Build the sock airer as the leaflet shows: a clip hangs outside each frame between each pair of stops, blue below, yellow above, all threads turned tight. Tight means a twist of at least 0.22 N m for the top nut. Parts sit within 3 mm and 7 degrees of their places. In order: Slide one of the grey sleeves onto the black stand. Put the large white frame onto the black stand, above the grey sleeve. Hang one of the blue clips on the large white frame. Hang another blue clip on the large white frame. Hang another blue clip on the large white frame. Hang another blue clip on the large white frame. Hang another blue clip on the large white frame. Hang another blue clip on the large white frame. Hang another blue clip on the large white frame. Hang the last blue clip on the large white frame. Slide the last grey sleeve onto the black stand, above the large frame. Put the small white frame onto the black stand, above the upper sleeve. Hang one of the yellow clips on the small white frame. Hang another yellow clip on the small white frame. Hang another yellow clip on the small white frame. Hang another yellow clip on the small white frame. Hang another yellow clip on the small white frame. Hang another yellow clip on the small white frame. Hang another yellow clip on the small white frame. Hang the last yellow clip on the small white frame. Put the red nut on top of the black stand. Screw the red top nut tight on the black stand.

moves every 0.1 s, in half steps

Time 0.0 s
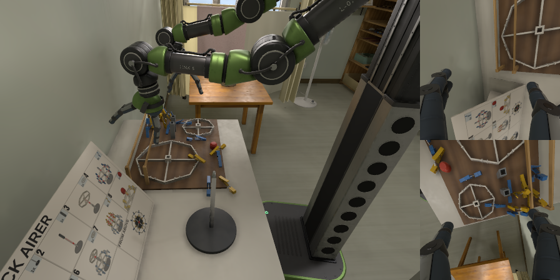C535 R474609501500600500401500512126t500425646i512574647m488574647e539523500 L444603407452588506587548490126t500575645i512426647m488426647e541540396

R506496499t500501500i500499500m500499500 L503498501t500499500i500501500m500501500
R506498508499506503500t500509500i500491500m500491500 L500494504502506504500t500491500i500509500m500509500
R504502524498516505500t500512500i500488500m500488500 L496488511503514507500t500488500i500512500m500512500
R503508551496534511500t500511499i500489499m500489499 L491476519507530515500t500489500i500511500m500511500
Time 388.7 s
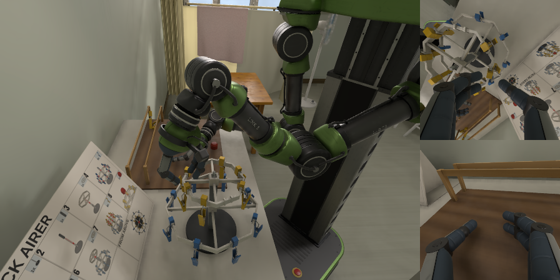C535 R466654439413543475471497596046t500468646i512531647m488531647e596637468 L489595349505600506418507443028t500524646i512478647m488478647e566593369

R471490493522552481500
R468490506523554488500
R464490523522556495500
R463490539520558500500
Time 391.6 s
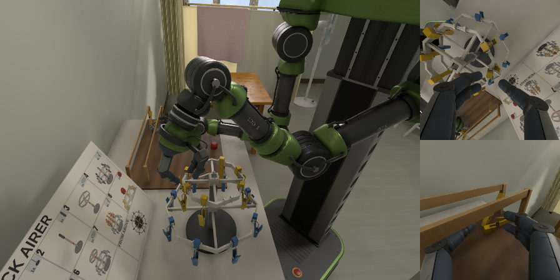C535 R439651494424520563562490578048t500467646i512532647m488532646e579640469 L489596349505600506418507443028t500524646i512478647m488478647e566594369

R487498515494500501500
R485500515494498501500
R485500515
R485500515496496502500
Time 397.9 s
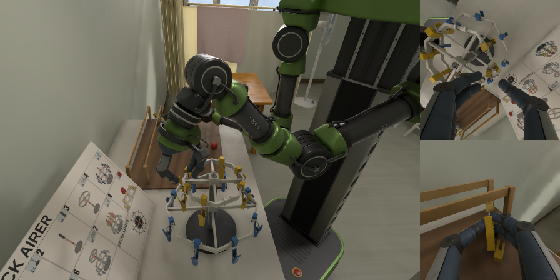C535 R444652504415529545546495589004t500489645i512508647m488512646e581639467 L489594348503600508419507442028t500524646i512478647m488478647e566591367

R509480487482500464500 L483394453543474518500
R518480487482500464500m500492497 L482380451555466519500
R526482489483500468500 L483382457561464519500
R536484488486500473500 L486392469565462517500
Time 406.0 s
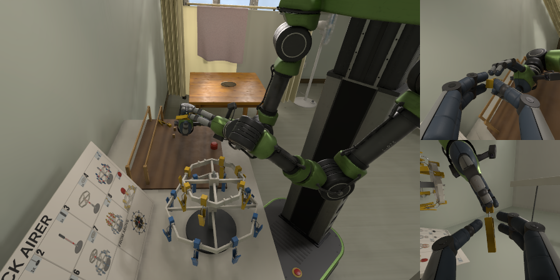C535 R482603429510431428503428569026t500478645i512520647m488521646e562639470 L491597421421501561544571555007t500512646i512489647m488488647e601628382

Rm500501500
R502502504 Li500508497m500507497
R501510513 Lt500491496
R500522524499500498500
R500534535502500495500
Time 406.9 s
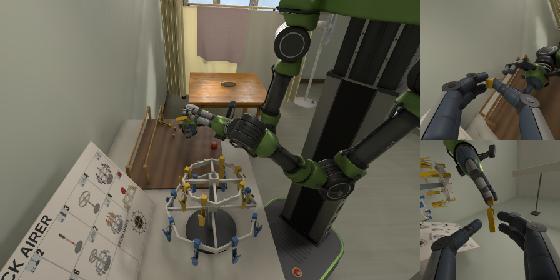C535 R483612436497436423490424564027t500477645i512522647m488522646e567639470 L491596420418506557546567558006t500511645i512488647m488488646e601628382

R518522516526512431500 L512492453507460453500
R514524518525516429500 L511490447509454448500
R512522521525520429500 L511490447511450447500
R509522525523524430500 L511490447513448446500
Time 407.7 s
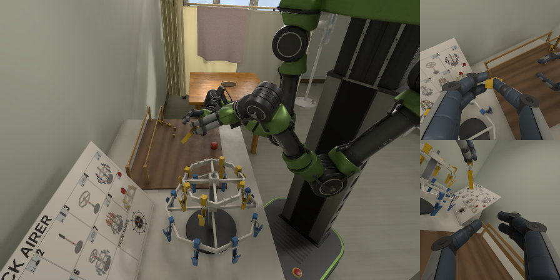C535 R484621444440487421443438554027t500477645i512522647m488522646e585639464 L494595400416553511532530590006t500511645i512488647m488488646e593624382

R494520536514538434500 L508492450520442456500
R492520536514540434500 L508492448521440458500
R489520540513544435500 L508492448521440460500
R486520541512546438500 L508492448522440462500
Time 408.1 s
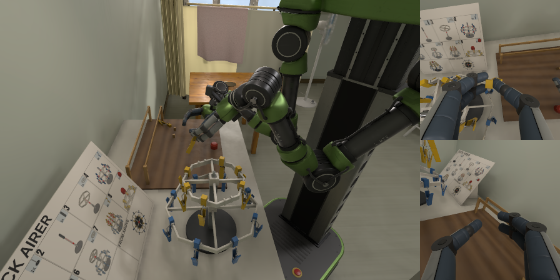C535 R482626450424521438436458564027t500477645i512522647m488522646e586639463 L495594391433573492504514599006t500511645i512488647m488488646e586618381

R483520545509550441500 L508494448524440465500
R479520547507552442500 L508494448525438467500
R478520549505554443500 L509498448522444470500
R475520551504556446500 L510506454518452477500
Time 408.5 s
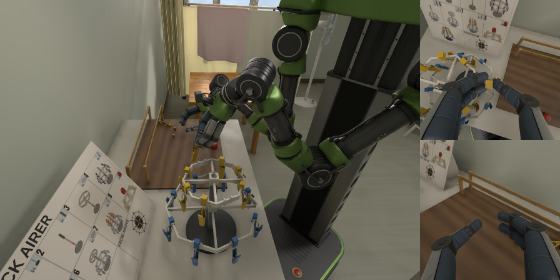C535 R478630459422551464446476581027t500477645i512522647m488522646e582639466 L497594382454587483470502595006t500511645i512489647m488488646e580613379

R473520556503558448500 L511514462512468484500
R469520558500562452500 L512518473507482492500
R466520561498564452500 L510516482
R464522562497564453500
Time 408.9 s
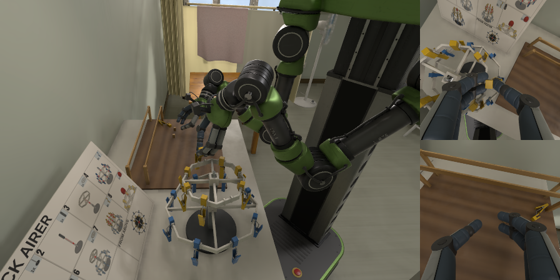C535 R473635470434574490473488596027t500477645i512522647m488522646e573640469 L498597376463591482456500590006t500511645i512489647m488488646e581613377

R461522566496566456500
R459522569495566459500
R458522572494568463500
R456522572492570467500
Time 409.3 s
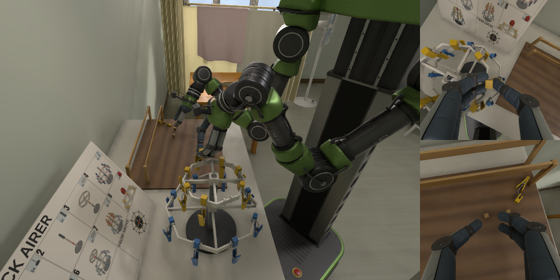C535 R466639482455589510510494599027t500477645i512522647m488522646e560638473 L498598376463591482456500590006t500511645i512489647m488488646e581613377

R453522576491570469500
R450520579489570470500
R452518574489562476500
R462514563492552482500
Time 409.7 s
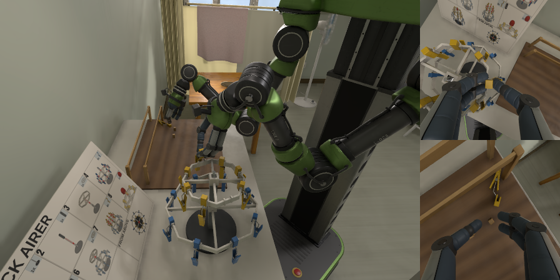C535 R457644496479596517548495587027t500477645i512522647m488522646e547635478 L498598376463591482456500590006t500511645i512489647m488488646e581613377

R475508542495534489500
R488502523
hold
R503498501
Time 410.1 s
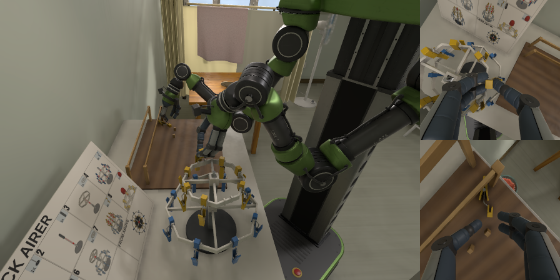C535 R454645501487598518561494579027t500477645i512522647m488522646e542633480 L498598376463591482456500590006t500511645i512489647m488488646e581614377

hold
hold
R501504502 L502498499500500496500
R501512502 L503500497499500494500
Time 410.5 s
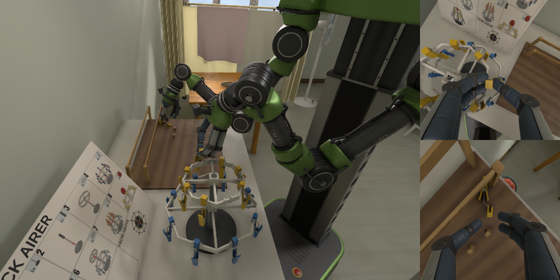C535 R454645501487597518560494579027t500477645i512522647m488522646e543633480 L498598376464591482456500590006t500511645i512489647m488488646e581613377

R500524504 L503504497499500492500
R498532505 L505506496498500490500
R498534505 L503510497t500492497i500509497m500508497
R498530505 L503512497
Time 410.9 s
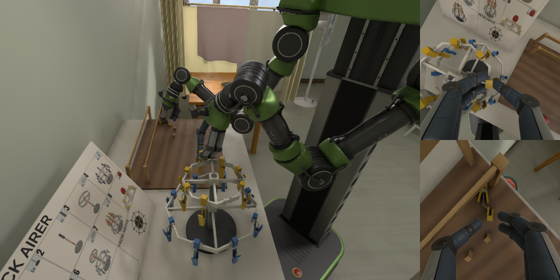C535 R453651502487597518560494579027t500477645i512522647m488522646e544634480 L499599375469593482456503590006t500511645i512489647m488488646e580612376

R500526504501502502500 L504516498
R500522504 L504514498
R502518504 L504512498
R502512504500500500500 L504508498
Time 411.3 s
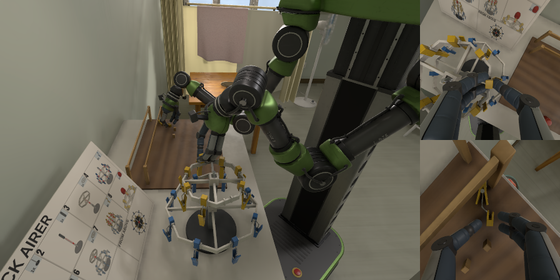C535 R453655503486597518561494579027t500477645i512522647m488522646e546634479 L499601375469593482456503590006t500511645i512489647m488488646e581613377

R501506502
hold
hold
hold
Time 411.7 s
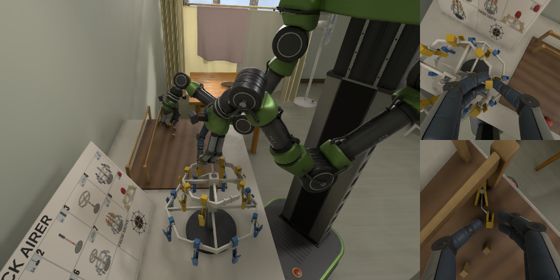C535 R453656503487597518561494579027t500477645i512522647m488522646e546634479 L499602375469593481456503590005t500511645i512490647m488488646e581614376

Rt500503500i500495500m500496500 Lt500494498i500505498m500506498
Rt500504500 Lt500498499i500502499m500502499
Ri500495500m500496501 Lt500501500i500499500m500499500
Rt500504500i500494499m500496500 Lt500502500i500498500m500498500
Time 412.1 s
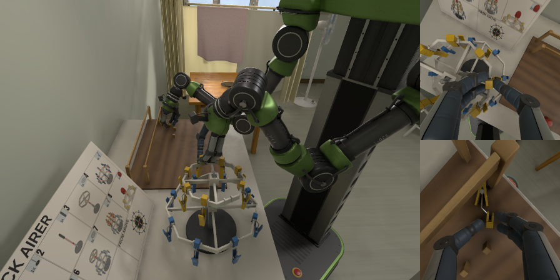C535 R453656503486597518561494579020t500481645i512517647m488518647e546634479 L499602375469593482456503590007t500512646i512489647m488487647e581614376

Rt500504501i500495500m500495500 Lt500503500i500497500m500497500
Rt500504501i500495500m500494500 Lt500504500i500495500m500496500
Rt500505500i500495500m500495500 Lt500509500i500489500m500491500
Rt500506500i500495500m500495500 Li500491500m500494500
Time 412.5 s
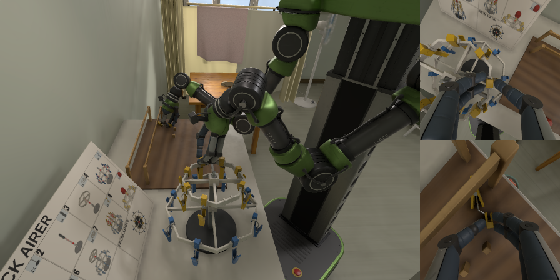C535 R453656503486597518561494579011t500485646i512512647m488513647e546634479 L499602375469593481456503590015t500516646i512485647m488483647e581614376

Rt500501500i500499500m500497500 Li500494500
Rt500504498i500497498m500497498
Rt500507496i500494497m500494497
Rt500510496i500493497m500493497
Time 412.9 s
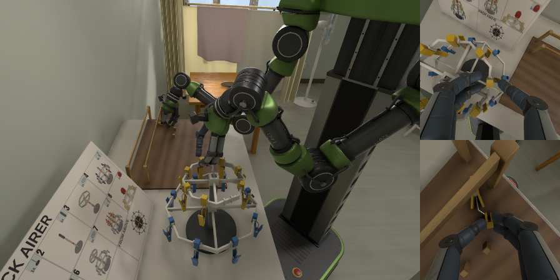C535 R453656503486597518561494579008t500486646i512511647m488512647e546634479 L499602375469593481456503590028t500523646i512478647m488478647e581614377

hold
R506496499500496500500t500508497i500493497 L505492502
R510494498500492500500 L508484503
R516492497500482500500 L511472506
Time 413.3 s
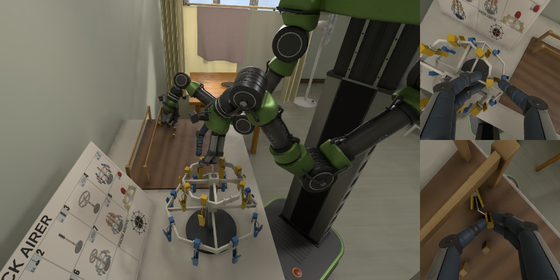C535 R453656503486597518559494580007t500487645i512511646m488512647e546635480 L499601375469593481456503590028t500523646i512478647m488478647e581613377

R525490497500474500500 L514466507
R537490503500466500500 L514468507
R545492508500464500500 L511474506
R551494510500472500500 L508482503
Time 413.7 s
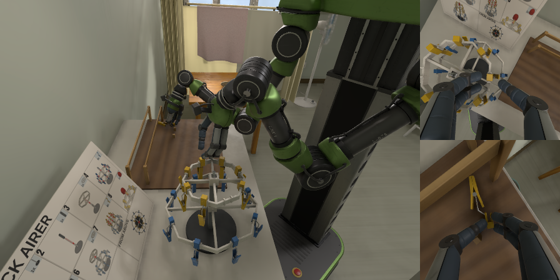C535 R458655503483597515544494589007t500487645i512511646m488512647e548635480 L501596376469593481456503590028t500523646i512478647m488478647e579611377

R552498508
R552500503500502500500
R551504497500514500500
R548504494500520500500
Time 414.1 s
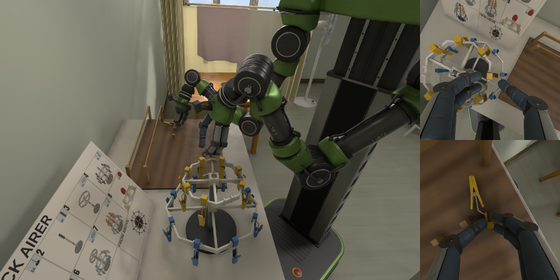C535 R467655504482597515541494591007t500487645i512511646m488512647e554637478 L501595376469593481456503590028t500523646i512478647m488478647e579611377

R541504493500522500500
R531504495500518500500
R520504495500512500500
hold
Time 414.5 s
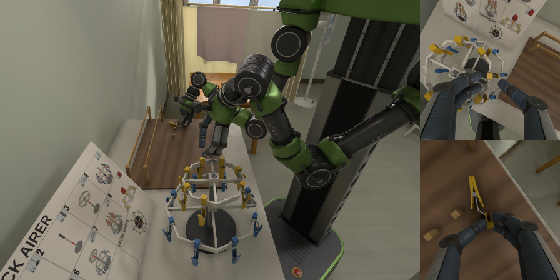C535 R472656503484597517551494586007t500487645i512511646m488512647e560638476 L501595376469593481456503590028t500523646i512478647m488478647e579611377

hold
R503498501500502500500
hold
hold
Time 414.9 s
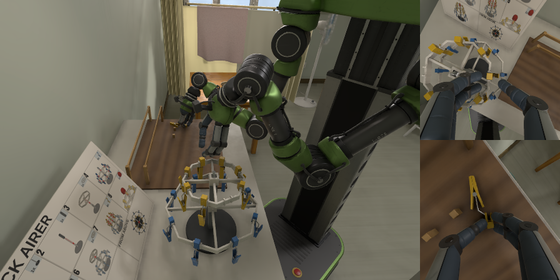C535 R473656503484597517552494585007t500487645i512511646m488512647e561638475 L501595376469593481456503590028t500523646i512478647m488478647e579611377

Rt500506498i500495498m500494498
Rt500502499i500498499m500498499
Rt500499500i500501500m500501500
Rt500498500i500502500m500502500
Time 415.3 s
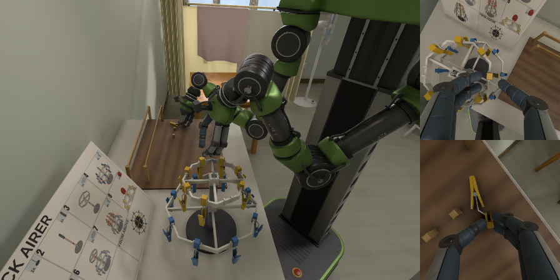C535 R473656503484597517552494585009t500486645i512512647m488513647e561638475 L501595376469593481456503590028t500523646i512478647m488478647e579611377

Rt500497500i500503500m500503500
Rt500496500i500504500m500504500
Rt500493500i500508500m500508500
Rt500494500i500507500
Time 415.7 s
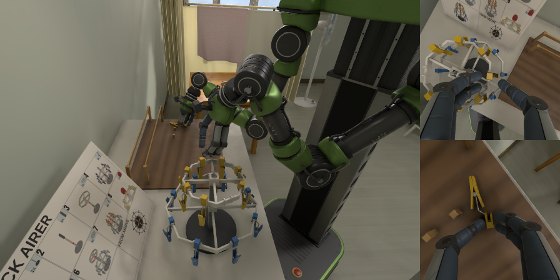C535 R473656503484597517552494585019t500481646i512517647m488517647e561638475 L501595376469593481456503590028t500523646i512478647m488478647e579611377

hold
Ri500503500
hold
R502492499
R500484500
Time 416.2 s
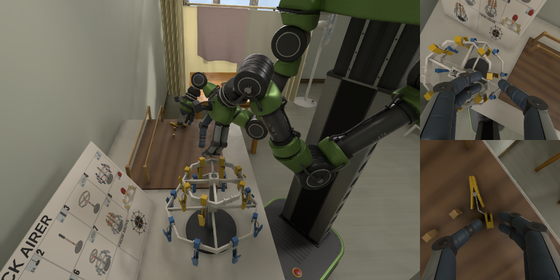C535 R473656503484597517552494585027t500477646i512522647m488522647e561638475 L501595376469593481456503590028t500523646i512478647m488478647e579611377

R495474502497502499500
R487470506496504495500
R479468512493506494500
R474472516490508493500
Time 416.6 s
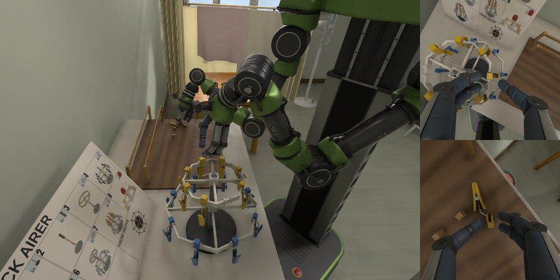C535 R471652504487598515554494584028t500477646i512522647m488522647e556637478 L501595376469593481456503590028t500523646i512478647m488478647e579611377

R469476518490510492500
R465478520488510492500
R462480522487512491500
R462482522487512491500
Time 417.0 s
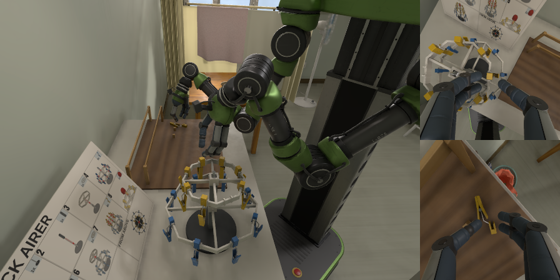C535 R465648507492599509559497581028t500477646i512522647m488522647e546634483 L501595376469593481456503590028t500523646i512478647m488478647e579611377

R462484522487512491500
R463486521488512492500
R471488518490510493500
R480490513494506496500
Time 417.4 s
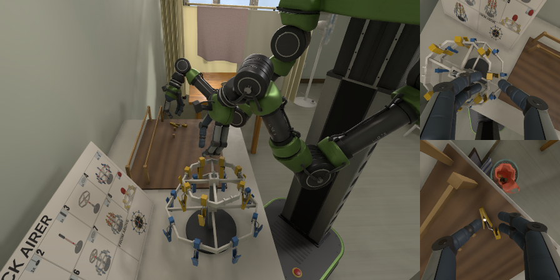C535 R458646511499600501564500577028t500477646i512522647m488522647e538630488 L501595376469593481456503590028t500523646i512478647m488478647e579611377

R490494507497504497500
hold
hold
hold
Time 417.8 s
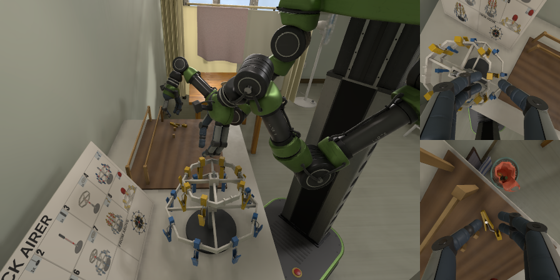C535 R456645512500600500566500575028t500477646i512522647m488522647e536629489 L501595376469593481456503590028t500523646i512478647m488478647e579611377

R501504493501492502500
R499514487501486502500
R496526482501482502500
R494536483503482501500
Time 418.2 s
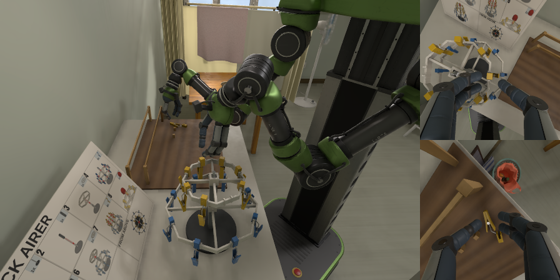C535 R455648510499600500560500580028t500477646i512522647m488522647e536629488 L501595376469593481456503590028t500523646i512478647m488478647e579611377

R496540486503486501500
R499540492501490502500
R500532496
R501522497
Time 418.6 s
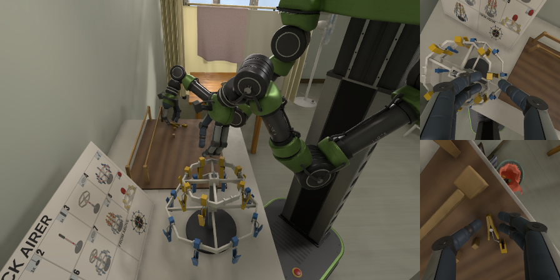C535 R455655508499600501555500584028t500477646i512522647m488522647e538630487 L501595376469593481456503590028t500523646i512478647m488478647e579611377

R502512499
hold
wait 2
Rt500504500i500496500m500495500
Rt500505500i500495500m500494500
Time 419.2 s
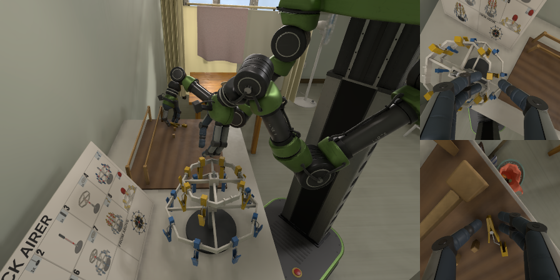C535 R455657508499600501555500584026t500478646i512522647m488521647e538630487 L501595376469593481456503590028t500523646i512478647m488478647e579611377

Rt500505500i500495500
Rt500505500i500495500m500494500
Rt500505500i500495500m500494500
Rt500505500i500495500m500494500
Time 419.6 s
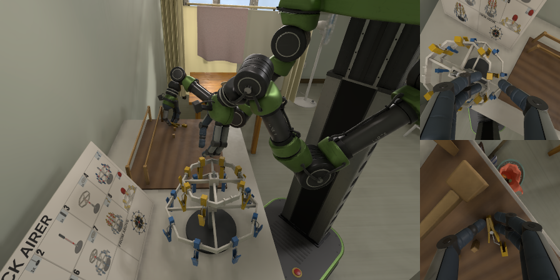C535 R455657508499600501555500584013t500485646i512515647m488514647e538630487 L501595376469593481456503590028t500523646i512478647m488478647e579611377

Rt500505500i500495500m500494500
Rt500505500i500495500m500494500
Rt500500499i500495500m500499499
Rt500502499i500499499m500497498
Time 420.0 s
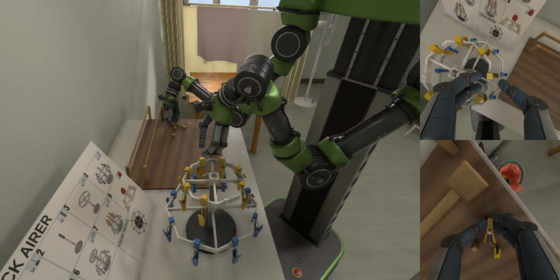C535 R455656508499600501555500584007t500487646i512511647m488511648e538630487 L501595376469593481456503590028t500523646i512478647m488478647e579611377

Rt500506497i500497498m500494497
Rt500510496i500496497m500492497
R504496500t500510496i500494497m500492497 L503500501
R504490500 L503502512497508503500
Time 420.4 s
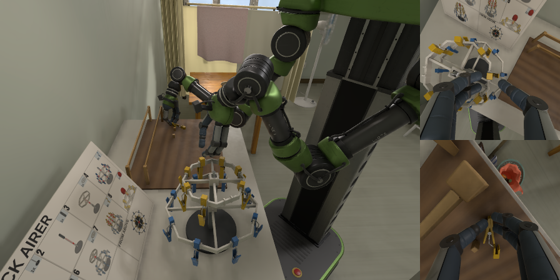C535 R455656508499600501555500584005t500488645i512511646m488510647e538630487 L501595376469593481456503590028t500523646i512478647m488478647e579611377

R504480500 L503508525491520509500
R505464498502500499500i500494498m500491497 L503514547484538518500
R509450491500500500500 L505520564478550525500
R518438477494500501500 L506524576476560530500
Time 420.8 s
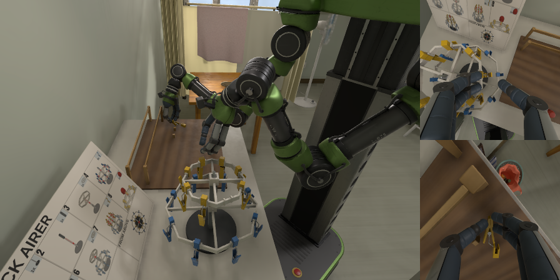C535 R455653508499600501555500584005t500489645i512511646m488510647e537630487 L501597382460590481469507595028t500523646i512478647m488478647e582615380

R528434459484498503500 L506526581475562533500
R533436432467498504500 L504528582476564535500
R537444411451498502500 L502528582477564537500
R538450395437496502500 L502528582478564538500
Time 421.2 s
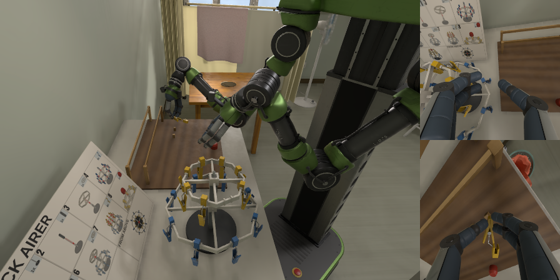C535 R460641497497599485554514583005t500489645i512511646m488510647e539631487 L500602397435575489507521598028t500523646i512478647m488478647e591622385

R538454389429496499500 L502528582480564538500
R535456388426496496500 L501528581480562539500
R535456388427496493500 L501530581481562541500
R533458389428494491500 L501530581480560544500
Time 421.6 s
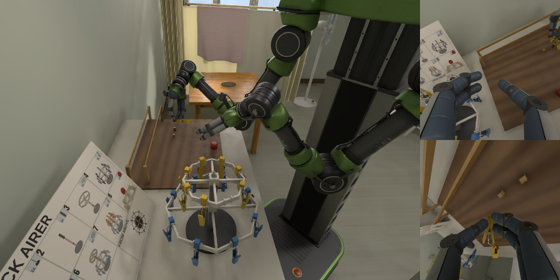C535 R466633477499585447553546572005t500489645i512511646m488510647e544633484 L500607412419557509536537586028t500523646i512478647m488478647e601628388

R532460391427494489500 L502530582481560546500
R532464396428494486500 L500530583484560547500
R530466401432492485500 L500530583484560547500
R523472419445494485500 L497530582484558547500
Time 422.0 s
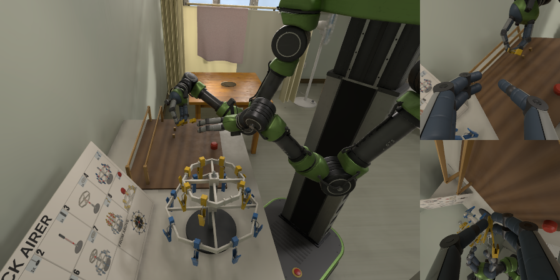C535 R471626458507555417555568549005t500489645i512511646m488510647e551636479 L499612427413536534550558565028t500523646i512478647m488478647e608632389

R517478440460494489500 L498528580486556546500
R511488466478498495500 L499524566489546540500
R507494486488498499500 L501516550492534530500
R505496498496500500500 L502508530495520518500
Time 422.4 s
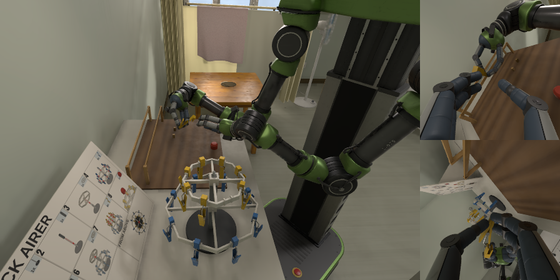C535 R473623450511539409557573538002t500490645i512509646m488510647e554637477 L498616440420519557550574545028t500523646i512478647m488478647e610632390

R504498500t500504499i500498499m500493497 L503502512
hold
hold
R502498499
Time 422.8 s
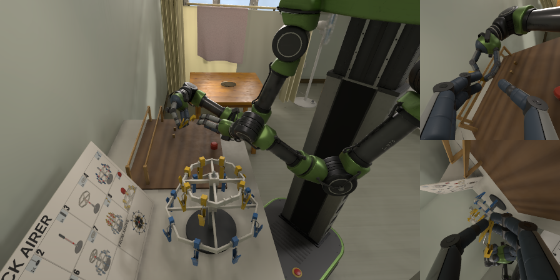C535 R474623450511538408557573538003t500489645i512509646m488510647e555637477 L498617442422517560549576542028t500523646i512478647m488478647e610632390

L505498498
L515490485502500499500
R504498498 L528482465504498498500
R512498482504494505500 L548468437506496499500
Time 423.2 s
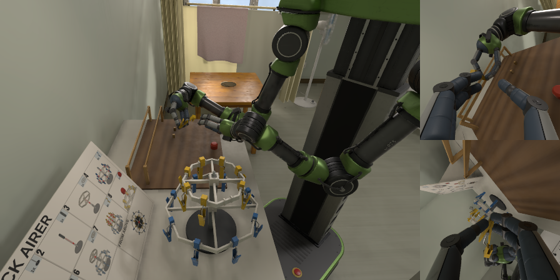C535 R473623450511538408557573538003t500489645i512509646m488510647e555637477 L500615439421517559549576543028t500523646i512478647m488478647e611633389

R522496462509486509500 L568458412508494499500
R538496428515474515500 L580454394510494498500
R548496402521464521500 L584456385514492498500
R559496382525456526500 L583468382519490498500
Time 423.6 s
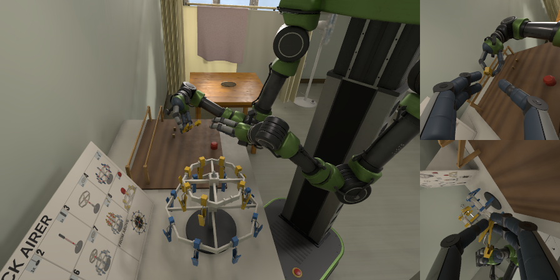C535 R479623440520547414546574550003t500489645i512509646m488510647e555637474 L512608423419515557548573549028t500523646i512478647m488478647e620636384

R562496375524454529500 L578484386523488498500
R562494375522452530500t500506497i500497499 L556518405528484498500
R561494383518454529500t500507497m500492497 L532548431530482499500
R551494403513462525500t500508497i500496499 L507564466526484499500
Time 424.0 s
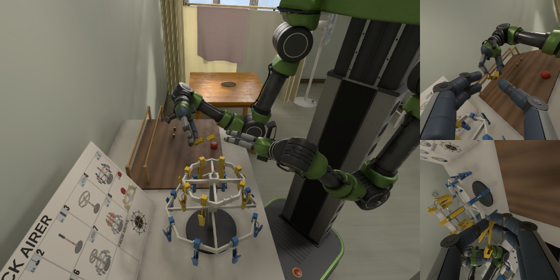C535 R489623418532562429516571569002t500490645i512509646m488510647e552637469 L523610405415508552544563563028t500523646i512478647m488478647e634639382

R538496428508474518500 L492560493518488501500
R521498460505486511500m500491496 L489538505
Rt500507497 L494518505
Rt500504499i500498499m500493497
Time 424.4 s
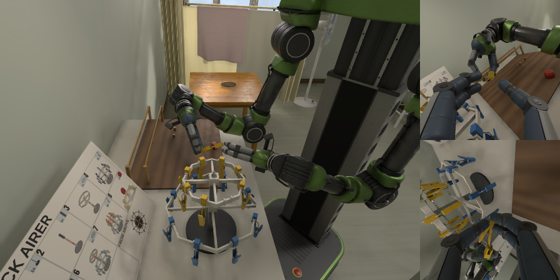C535 R494623409535568436502568573002t500490645i512509646m488510647e551637466 L521617404412503548541558570028t500523646i512478647m488478647e640639383

hold
hold
Rt500505498 L499498503
L493498508
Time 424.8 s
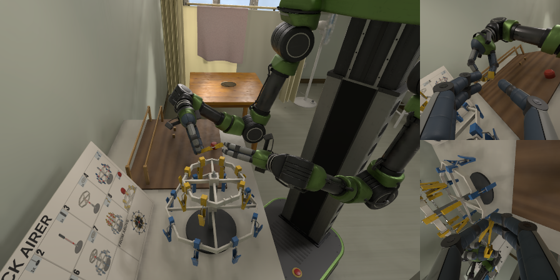C535 R494623409535568436501568573003t500489645i512509646m488510647e551637466 L521617404412503548541558570028t500523646i512478647m488478647e640639383

L484500514
L479500516502500499500
L479500516
L480500513
